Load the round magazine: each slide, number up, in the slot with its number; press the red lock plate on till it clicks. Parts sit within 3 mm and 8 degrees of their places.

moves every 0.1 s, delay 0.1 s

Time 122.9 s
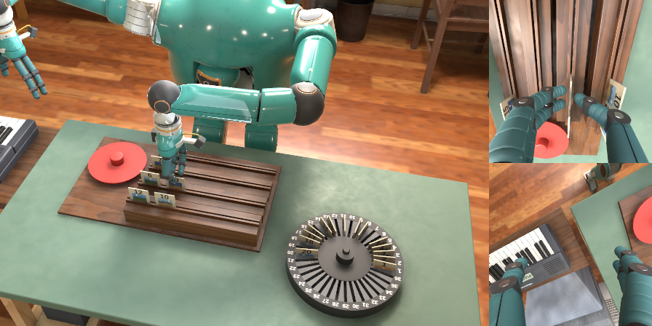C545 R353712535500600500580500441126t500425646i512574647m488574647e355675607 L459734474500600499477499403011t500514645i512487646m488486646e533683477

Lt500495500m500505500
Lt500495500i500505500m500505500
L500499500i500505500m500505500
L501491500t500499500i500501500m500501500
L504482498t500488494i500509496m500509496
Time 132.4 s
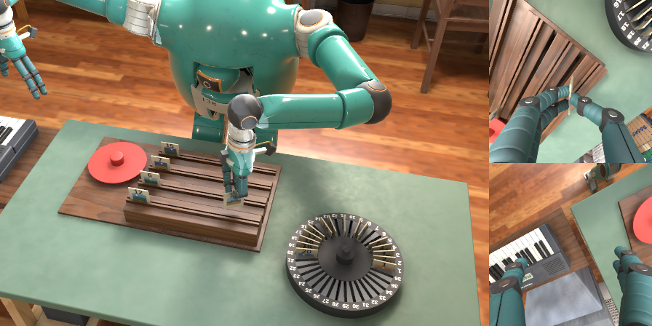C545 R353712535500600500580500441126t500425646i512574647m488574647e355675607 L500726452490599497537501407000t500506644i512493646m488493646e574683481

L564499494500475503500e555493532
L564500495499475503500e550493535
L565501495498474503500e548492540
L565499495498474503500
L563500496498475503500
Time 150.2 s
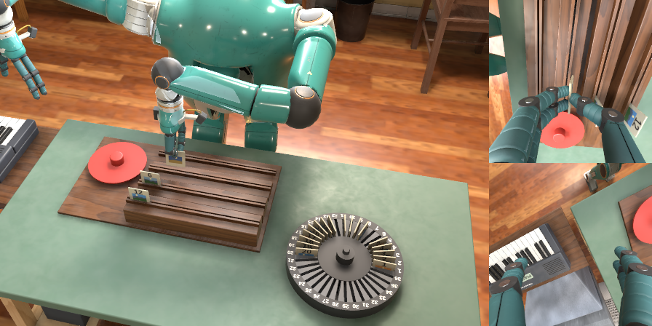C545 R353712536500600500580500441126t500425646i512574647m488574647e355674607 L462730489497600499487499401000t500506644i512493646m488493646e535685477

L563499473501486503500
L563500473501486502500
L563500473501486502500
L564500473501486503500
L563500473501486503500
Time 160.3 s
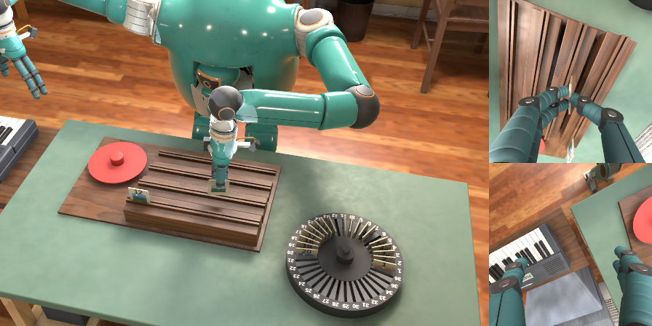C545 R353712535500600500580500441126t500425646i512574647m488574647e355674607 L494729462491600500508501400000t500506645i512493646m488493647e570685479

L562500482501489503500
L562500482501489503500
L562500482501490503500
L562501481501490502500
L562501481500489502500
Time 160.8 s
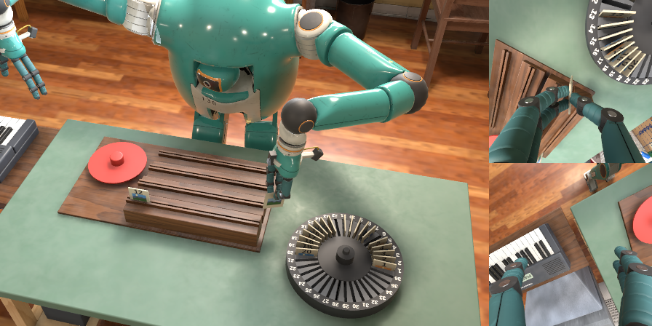C545 R353712536500600500580500441126t500425646i512574647m488574647e355674607 L527729453485599500527504404000t500506645i512493646m488493647e597684493

L562500482500489502500
L562500482500489503500
L562500482499489503500
L561501482499489503500
L559501483499490502500e515491520
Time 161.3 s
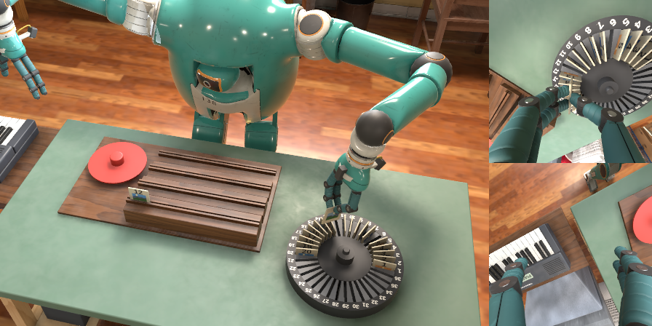C545 R353712536500600500580500441126t500425646i512574647m488574647e355674607 L561729443480598496546506411000t500506645i512493646m488493647e612681508

L549501486499492502500t500470479m500527484
L538501489499494501500
L523503493500496500500
L512503497500497500500
L504503499
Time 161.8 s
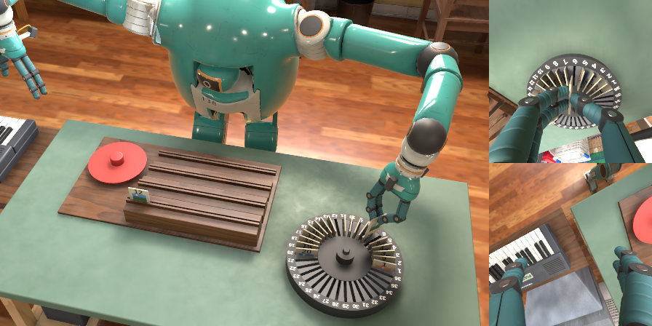C545 R353712536500600500580500440126t500425646i512574647m488574647e355674607 L578730438478597493554506416000t500506645i512493646m488493647e614679512

hold
L500500500
hold
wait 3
L500508501499501500500
L500516502498502499500
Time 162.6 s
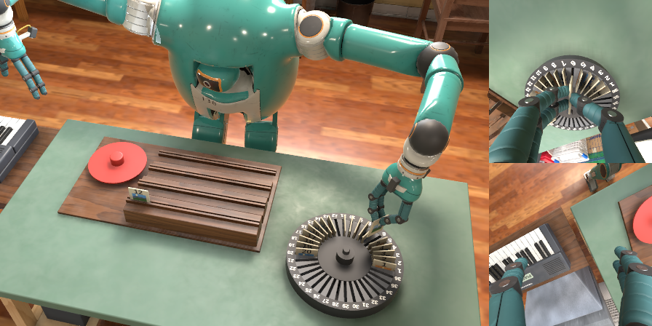C545 R353712536500600500580500441126t500425646i512574647m488574647e355674607 L578730438478597492555506417000t500506645i512493646m488493647e615680513

L501517502
L501513501
L501509500500500499500
L501508500501500498500
L498507499504500494500
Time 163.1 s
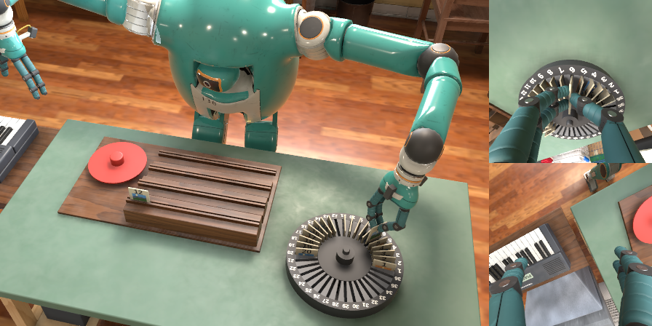C545 R353712536500600500580500441126t500425646i512574647m488574647e355674607 L579737438480598492554504416000t500506645i512493646m488493647e616681514

L495507497507500490500
L494508496508500488500
L494507496507500489500
L496504498504500493500
hold
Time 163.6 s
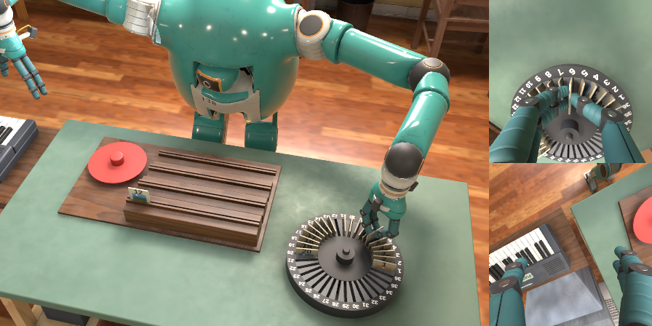C545 R353712535500600501580500440126t500425646i512574647m488574647e355674607 L577741437497600503554504416000t500506645i512493646m488493647e608685504

hold
L500500500t500477486i500519490m500521489
Lt500492496i500507497m500508497
Lt500501500i500499500m500499500
Lt500502500i500498500m500498500
Lt500502500i500497500m500497500
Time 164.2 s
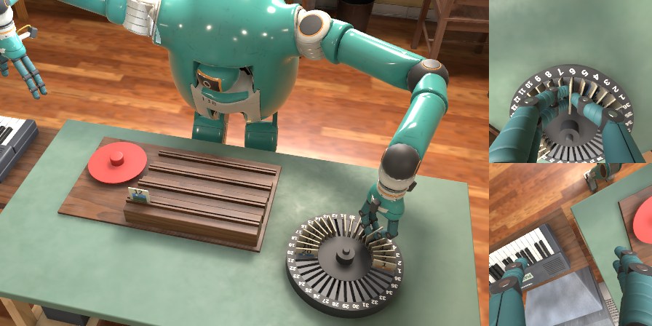C545 R353712536500600500580500441126t500425646i512574647m488574647e355674607 L577741437498600503554504416001t500509645i512491647m488491647e608685504

Lt500503500i500496500m500496500
Lt500510500i500491500m500491500
Lt500509500i500493500
Lm500493500
Lt500506501m500495500
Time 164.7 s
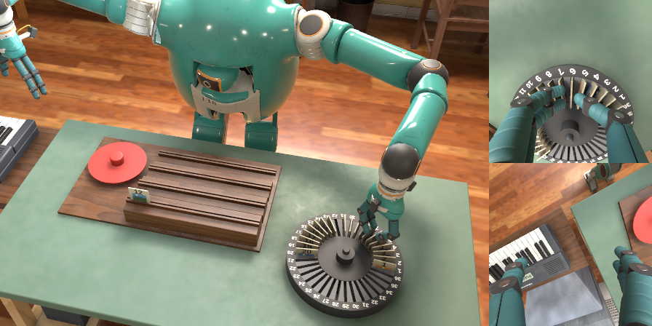C545 R353712536500600500580500441126t500425646i512574647m488574647e355674607 L577741437498600503554504416014t500515644i512483646m488484647e608685504

L500498499t500505501m500499499
L499490500t500505501
L495479501500501500500t500502501m500501500
L479471503500504500500t500499500
L461468506500507500500
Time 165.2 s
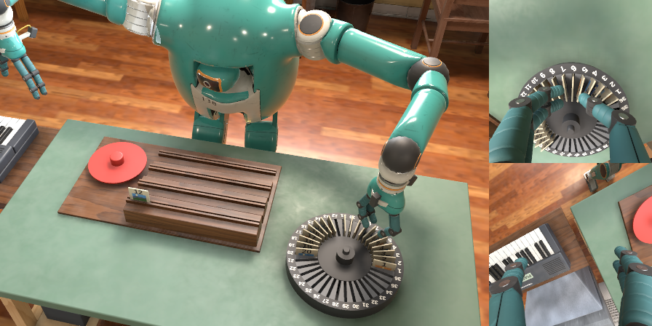C545 R353712535500600500580500441126t500425646i512574647m488574647e355674607 L575735438498600503554504416022t500521646i512483646m488482646e608684503

L446474509500509500500
L440483510500510499500
L436490511500511499500e473498477
L435493511500511500500
L435496511500511500500
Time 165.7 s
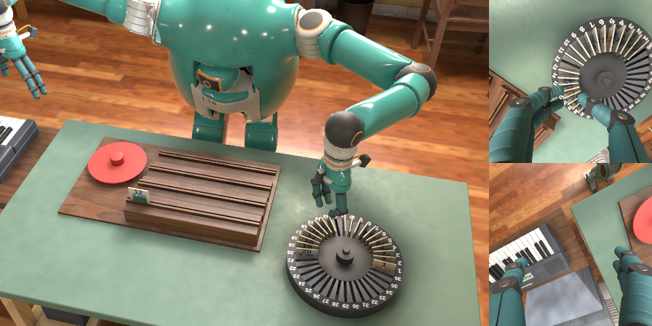C545 R353712535500600500580500440126t500425646i512574647m488574647e355674607 L545725442500600503537503407020t500519645i512482646m488483647e598682494

L436499511499511500500
L436499511499511500500
L436500512500510501500
L435500511500510501500e454490483
L435500511499511500500e452489486
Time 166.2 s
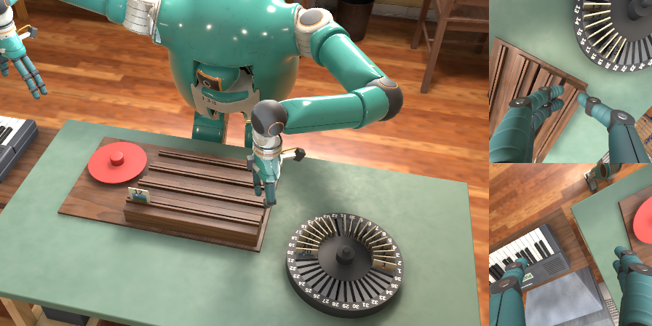C545 R353712536500600501580500441126t500425646i512574647m488574647e355674607 L510724448500600502518502402020t500519645i512483646m488483647e577683482

L436499511499511500500e449494489
L435500512499511500500
L436500511499511501500
L436501511499511501500
L436500511499511501500
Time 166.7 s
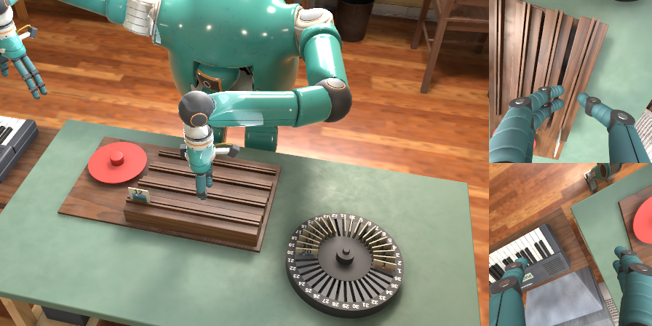C545 R353712535500600501580500441126t500425646i512574647m488574647e355674607 L475724454501600501497501400020t500519645i512482646m488483647e548679476

L437500511499511500500
L439501511498510500500
L445501510498509501500
L461502507499507501500
L477503504499504501500
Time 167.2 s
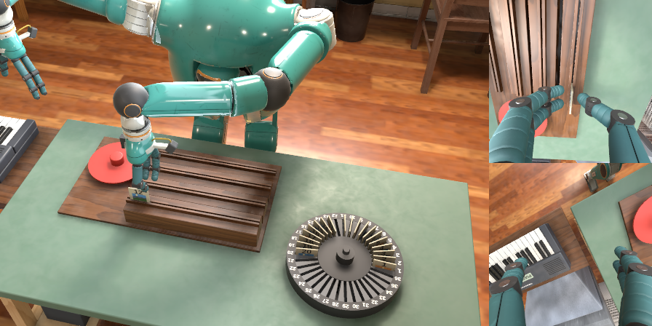C545 R353712536500600501580500440126t500425646i512574647m488574647e355674607 L443724460501600499479499402020t500519645i512482646m488483647e515677483

L489502501
hold
L500500500500500500500
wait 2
L500508499t500496500i500504500m500504500
L501515498t500495500i500505500m500505500
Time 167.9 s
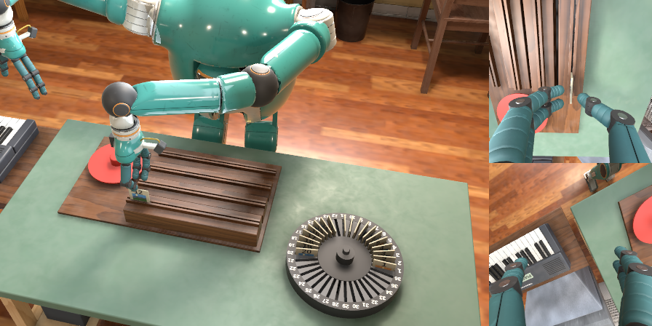C545 R353712536500600500580500441126t500425646i512574647m488574647e355674607 L439725460500600498477499403020t500519645i512483646m488483647e509678486

L501517499m500505500
L500512500t500495500i500505500m500505500
L500507501t500495500i500505500m500505500
Lt500495500i500505500m500505500
Lt500495500i500505500m500505500
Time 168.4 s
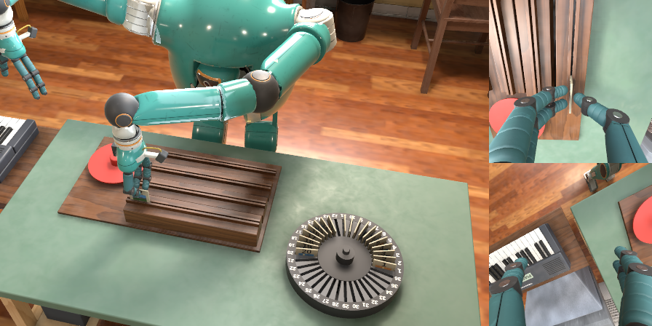C545 R353712536500600500580500441126t500425646i512574647m488574647e355674607 L439731460501600499477499403007t500512645i512489647m488489647e509681486

L500499499t500495500i500505500m500505500
L500492499t500495498i500504498m500504498
L503484500501501500500t500483490i500513493m500514493
L517482498501505501500t500472481i500522487m500522487
L533486495501510502500t500470479i500524486m500525486
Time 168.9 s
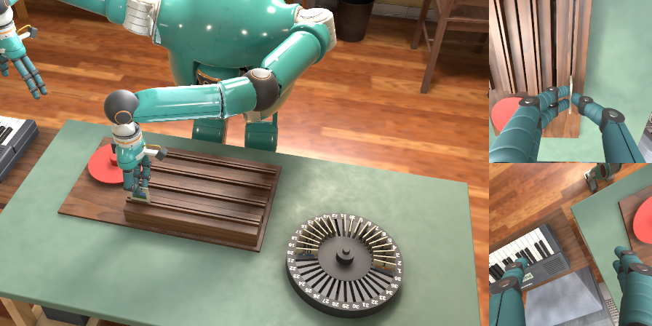C545 R353712536500600500580500440126t500425646i512574647m488574647e355674607 L440728460501600499476499403000t500508645i512493646m488493647e509679486

L551492492502515503500m500525486
L562496491503519503500
L567498491504521503500
L567499491504521502500i500524486
L567500491504521502500
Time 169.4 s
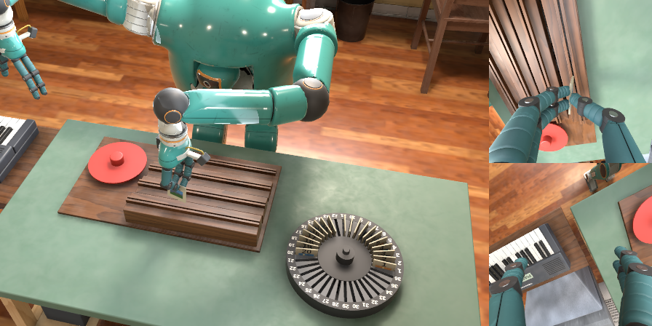C545 R353712535500600500580500441126t500425646i512574647m488574647e355674607 L467724456496600503450500414000t500507644i512493646m488493646e539680477

L567500491504521502500
L567500491504520501500
L567500490504521501500
L567500490504521501500e546494514
L567500491504521501500e544491517
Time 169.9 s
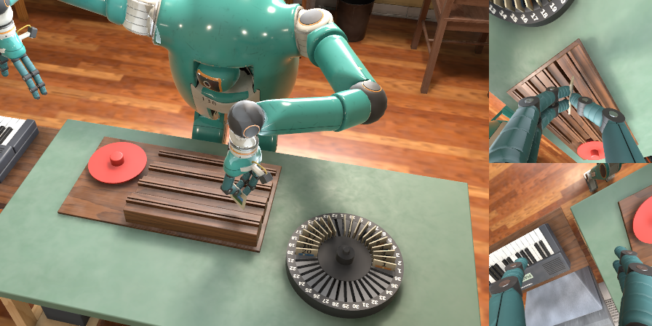C545 R353712536500600500580500441126t500425646i512574647m488574647e355674607 L503724452495599511421503439000t500507644i512493646m488493646e570683479

L566499491504521500500e537493517
L566501491504521499500e531490517
L566502490504521499500e528492517
L564504491504520500500e524497515
L553509493503517499500e518500512
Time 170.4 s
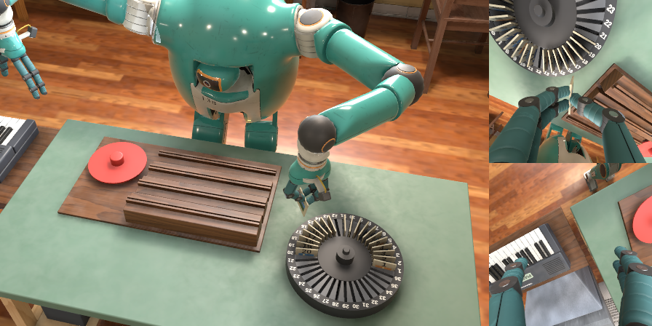C545 R353712536500600500580500441126t500425646i512574647m488574647e355675607 L543724447501598520403506477000t500507644i512493646m488493646e592678490

L540510495502513499500e512501508
L523512497501508499500
L510511499
L502505499
L500502500
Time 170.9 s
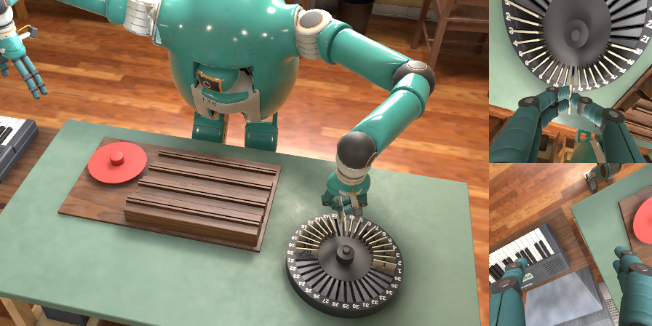C545 R353712536500600500580500441126t500425646i512574647m488574647e355675607 L558729445505597523400507494000t500507644i512493646m488493646e596679493

hold
hold
hold
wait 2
L500509499500501500500
L500518498500502500500t500472481m500526485
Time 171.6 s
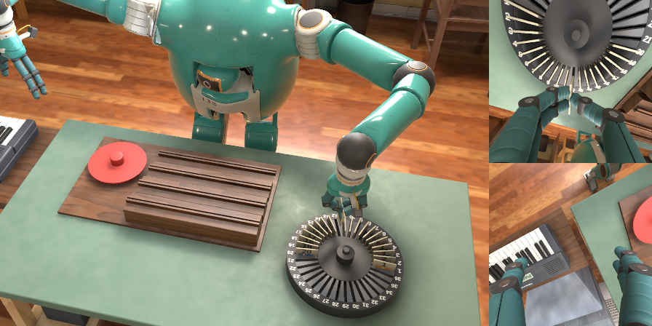C545 R353712536500600500580500441126t500425646i512574647m488574647e355675607 L558731445506597522400507494000t500507644i512493646m488493646e596680493

L500520498
L500514499
L500509499498500500500
L500507499497500500500
L501507501493500500500
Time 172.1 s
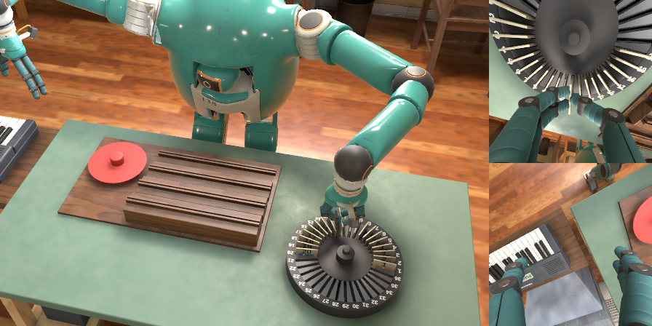C545 R353712536500600500580500441126t500425646i512574647m488574647e355675607 L558738444506598521400507495000t500507644i512493646m488493646e597683493

L500507505488500500500
L500507507486500499500
L499506507487500499500
L499504504492500500500
L500501502
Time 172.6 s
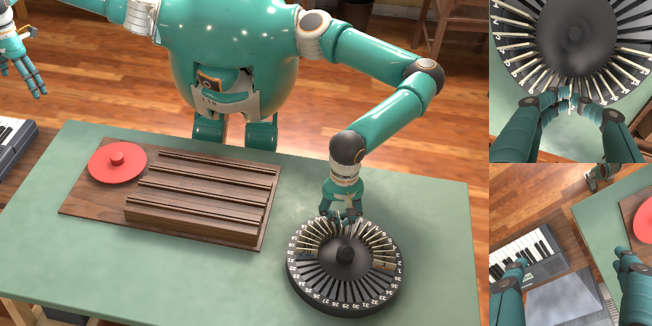C545 R353712536500600500580500441126t500425646i512574647m488574647e355675607 L557742446507600501400507494000t500507644i512493646m488493646e604682499

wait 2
Lt500478487i500519490m500520489
Lt500492496i500507497m500507497
Lt500501500i500499500m500499500
Lt500502500i500498500m500498500
Lt500503500i500497500m500497500
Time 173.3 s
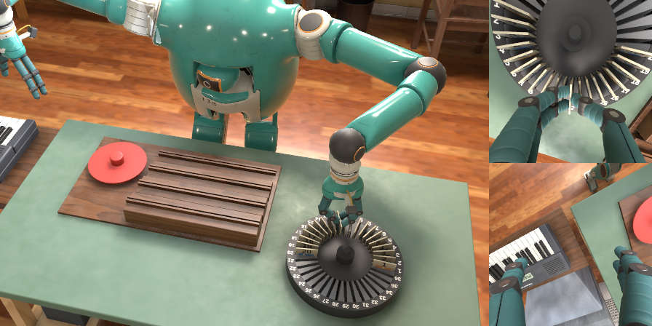C545 R353712536500600500580500441126t500425646i512574647m488574647e355675607 L558742446507600500400507494000t500508644i512492646m488493646e605682500

Lt500503500i500496500m500496500
Lt500513500i500488500m500487500
Lt500521500i500480500m500480500
Lt500522501i500480500m500480500
Lt500523501
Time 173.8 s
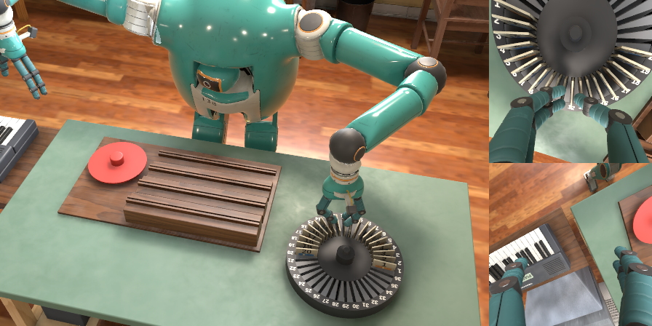C545 R353712536500600500580500441126t500425646i512574647m488574647e355675607 L558742446507600500400507494018t500516643i512482646m488481646e605681501

Lt500510501
Lt500510501
L498499500t500509502
L496494500t500510502
L493490501t500511502
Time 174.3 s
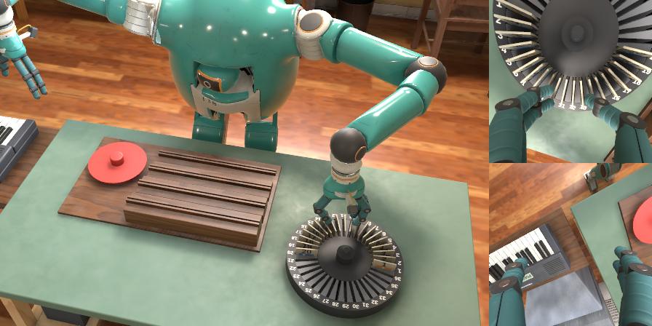C545 R353712536500600500580500441126t500425646i512574647m488574647e355675607 L558741447507600500400507494045t500530644i512468646m488468646e605681501

L482491506t500503500
L469496513t500497500
L454499519500500501500t500495499
L444499522t500496500e478502481
L440499524500500501500
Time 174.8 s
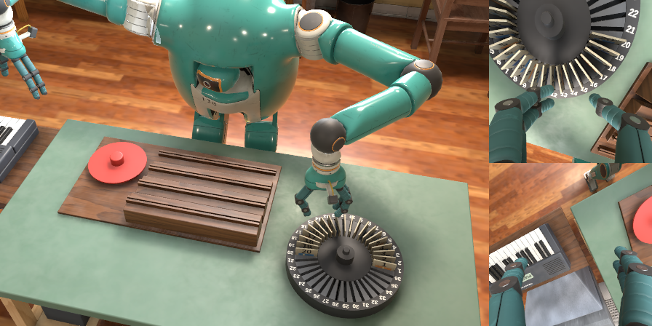C545 R353712536500600500580500440126t500425646i512574647m488574647e355675607 L545738452506600500400506494052t500536646i512468646m488468646e601682496

L440500525
L439501525501500501500
L439500525501500502500
L439500525
L440499525e451501482
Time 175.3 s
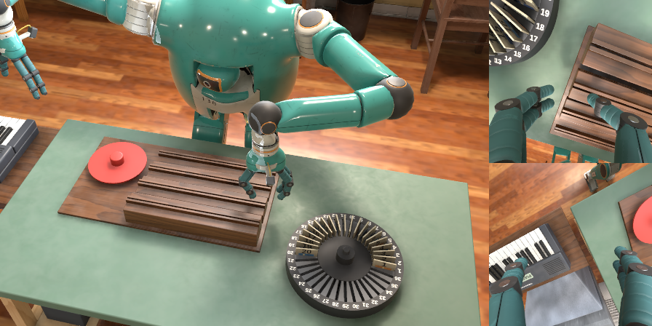C545 R353712535500600501580500441126t500425646i512574647m488574647e355674607 L512738465505600500400505494050t500534646i512468646m488468646e581685484

L440500525500500501500e447499485
L440500524500500502500
L440500525
L439499525
L439500525500500501500
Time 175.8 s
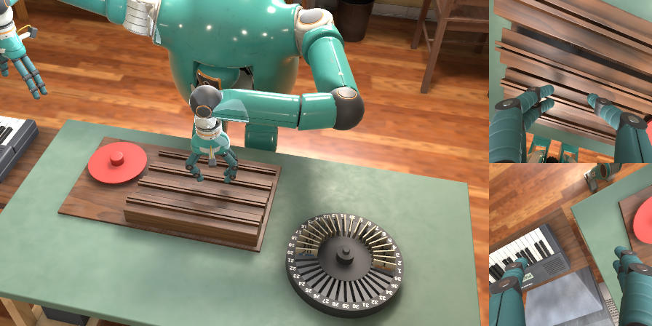C545 R353712535500600501580500441126t500425646i512574647m488574647e355674607 L480738478503600500400503494050t500534646i512468646m488468646e552685476

L440500525500500502500
L440500525
L440500525
L440500525500500502500
L440500524
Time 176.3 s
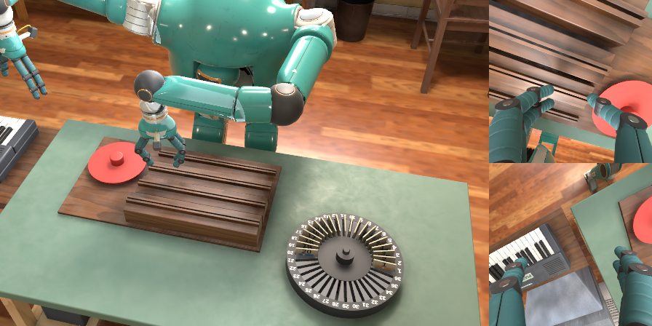C545 R353712535500600501580500441126t500425646i512574647m488574647e355674607 L444738492502600500400502494050t500534646i512468646m488468646e513685483

L444500523
L450502520
L464504514
L479506508
L492504503
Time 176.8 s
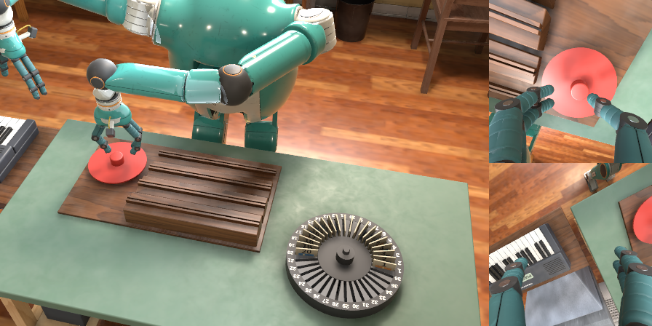C545 R353712536500600500580500441126t500425646i512574647m488574647e355674607 L418739503501600500400501494050t500534646i512468646m488468646e492685498

hold
L500500499500500501500
hold
hold
hold
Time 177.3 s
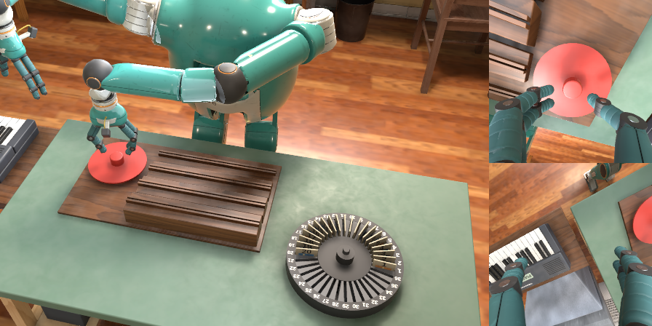C545 R353712536500600500580500441126t500425646i512574647m488574647e355674607 L417740503500600500400500494050t500534646i512468646m488468646e491685498

L498509498t500495500i500504500m500505500
L496518496
L496519498t500495500i500504500m500505500
L498515500t500495500i500504500m500505500
L500508500t500495500i500504500m500505500
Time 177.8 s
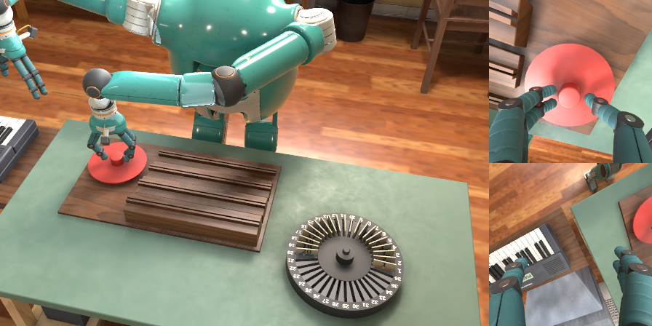C545 R353712535500600500580500440126t500425646i512574647m488574647e355674607 L416746502500600500400500494041t500529646i512471646m488472646e490688499

Lt500495500i500504500m500505500
Lt500495500i500504500m500505500
L500499499t500495500i500504500m500505500
L502489498t500499500i500504501m500499500
L507478496i500504501m500499500
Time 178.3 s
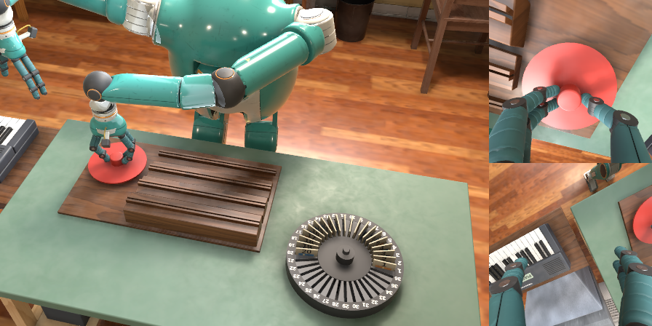C545 R353712536500600500580500441126t500425646i512574647m488574647e355674607 L416747502500600500400500494030t500524646i512476646m488477647e490689499

L523471487t500493498i500503499m500506498
L541471478t500479492i500513495m500516495
L553477471500500500500t500468484i500522490m500525490
L557485468t500466482i500525489m500527489
L559491468i500526489m500528489
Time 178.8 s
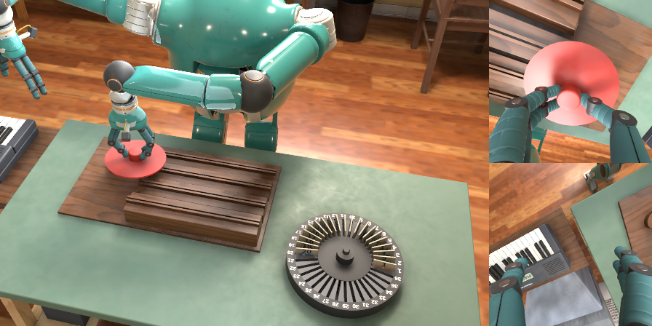C545 R353712535500600500580500441126t500425646i512574647m488574647e355674607 L435734492499600499400499494026t500521645i512478646m488478646e506682487

L560495467
L561498467
L561499467500500500500
L560500467
L560500467
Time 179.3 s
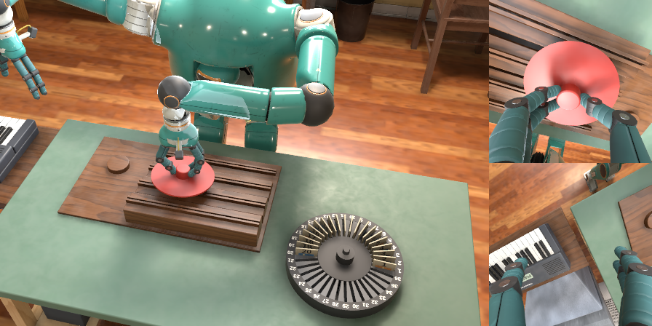C545 R353712535500600500580500441126t500425646i512574647m488574647e355674607 L467732474499600499400499494025t500520645i512478646m488478646e539682477

L560500467
L559500467
L559500467
L560500467
L560500467
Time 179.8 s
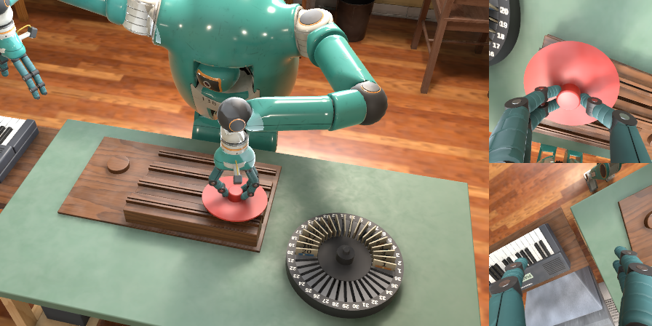C545 R353712535500600500580500441126t500425646i512574647m488574647e355674607 L499732457499600500400499494025t500520645i512478646m488478646e568683479

L560500467
L560500467
L560500467
L560501467499500499500
L560500467
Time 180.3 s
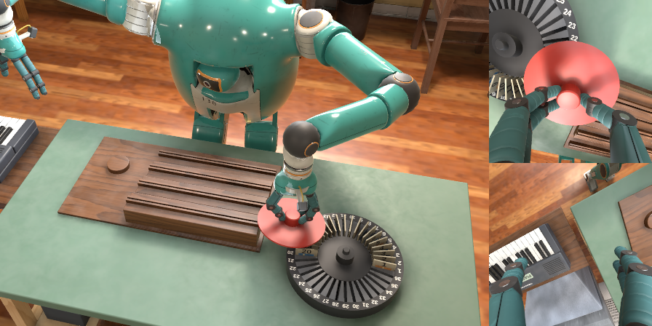C545 R353712536500600500580500441126t500425646i512574647m488574647e355674607 L532732439499600500400499494025t500520645i512478646m488478646e587683487

L556500469
L551501473
L537503481
L521504488
L509503495
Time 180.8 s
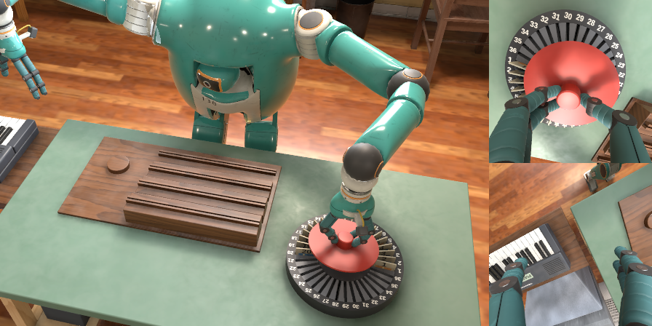C545 R353712536500600500580500441126t500425646i512574647m488574647e355674607 L558733425499600500400499494025t500520645i512478646m488478646e593683491

L502501499
hold
hold
hold
hold
L498503499506500496500
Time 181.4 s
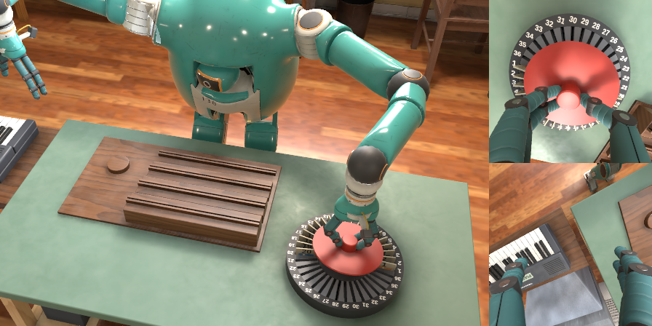C545 R353712536500600500580500441126t500425646i512574647m488574647e355674607 L559733425500600499400499494025t500520645i512478646m488478646e594683491

L497506499512500493500
L497507499510500494500
L499506500
L501507501
L501508500t500469484
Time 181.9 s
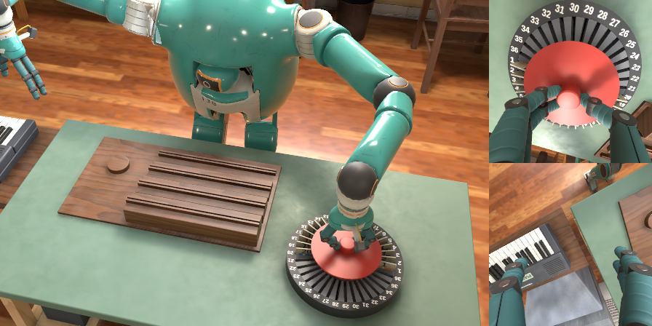C545 R353712535500600500580500441126t500425646i512574647m488574647e355674607 L558736425507599511400507494025t500520645i512478646m488478646e585684485

L500510500
L499511500
L500511500
L500514500
L500516500t500468483i500525490m500527489
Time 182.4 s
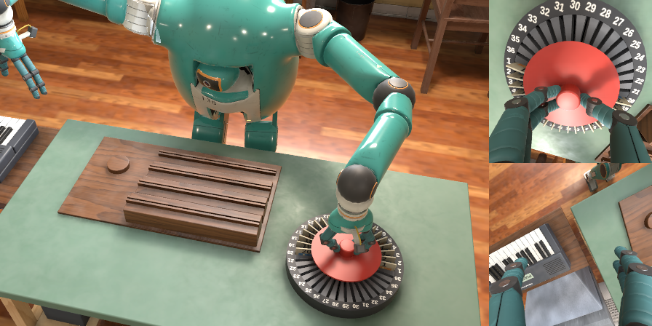C545 R353712536500600500580500441126t500425646i512574647m488574647e355674607 L558739424507599511400507494025t500520644i512478646m488478646e585686485

L500518500
hold
L501516500
L501510500
L501504500
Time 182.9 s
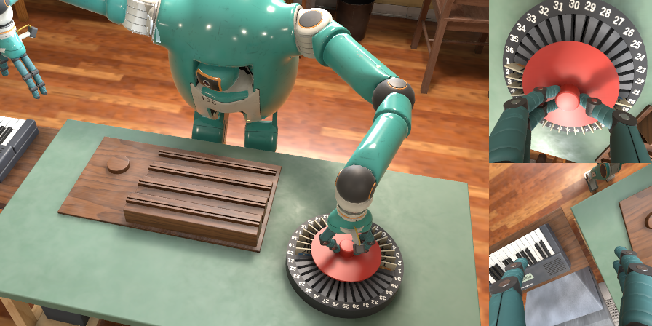C545 R353712536500600500580500441126t500425646i512574647m488574647e355674607 L558739425507599511400508494025t500519644i512477646m488477646e585686485

L501500500
L501497500
L500496500
L500495500
hold
hold
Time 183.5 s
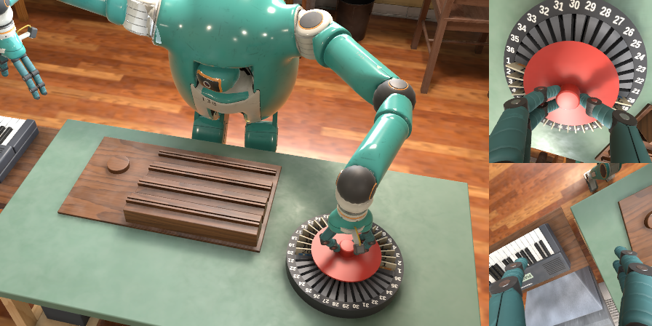C545 R353712535500600500580500441126t500425646i512574647m488574647e355674607 L558738425507599511400508494025t500520644i512478646m488478646e585686485

hold
hold
hold
L500499500t500483493i500513496m500515495
L500501500t500501500i500501500m500501500
Lt500501500i500499500m500499500
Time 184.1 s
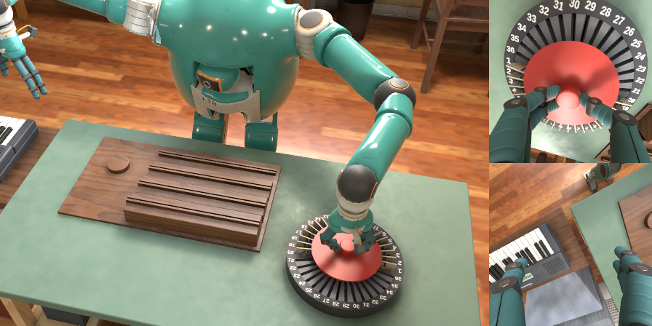C545 R353712535500600500580500440126t500425646i512574647m488574647e355674607 L558739424507599511400507494027t500521645i512477646m488477646e585686485

L500498501t500502500i500497500m500497500
L499489501t500502500i500496500m500496500
L500476502t500509500i500492500m500492500
L499461508t500510500e504479504
L499450516e509469509
